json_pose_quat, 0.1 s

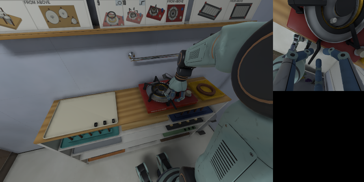R 326 -177 143, 0 0 -100, -17 -99 0, 30, tips 0 -23 147, 19 11 147, -20 12 147. Base. Head -23 45. Camera 58 179 584, 65 -27 -71, -39 -92 0
{"arm": {"position": [0.326, -0.177, 0.143], "rotation": [0.001, -0.997, 0.083, 0.002], "gripper": 0.030, "thumb": [0.000, -0.023, 0.147], "index": [0.019, 0.011, 0.147], "middle": [-0.020, 0.012, 0.147]}, "base": [0.000, 0.000, 0.000], "head": [-0.395, 0.784]}

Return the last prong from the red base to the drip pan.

{"arm": {"position": [0.328, -0.179, 0.130], "rotation": [0.006, -0.997, 0.079, 0.005], "index": [0.020, 0.011, 0.147], "middle": [-0.019, 0.012, 0.146]}, "head": [-0.394, 0.784]}
